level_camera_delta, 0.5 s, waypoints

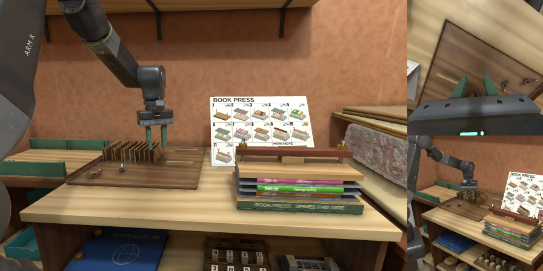R -161 202 671, -1 100 1, -88 0 -48, 37. Base. Camera 1118, 0 24 97, 100 0 0

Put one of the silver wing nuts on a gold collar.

R355537527499467500500 B500500500
